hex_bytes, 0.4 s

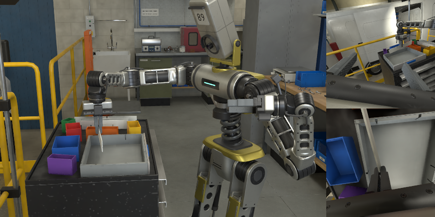R -256 477 1399, 0 100 1, 97 0 24, 3. L 213 300 1107, -98 7 20, 21 41 89, 110. Base. Camera 586, 0 27 96, 100 0 0

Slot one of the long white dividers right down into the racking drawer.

64E7C68EA7F77F9973FFF800800800800800800000800800800
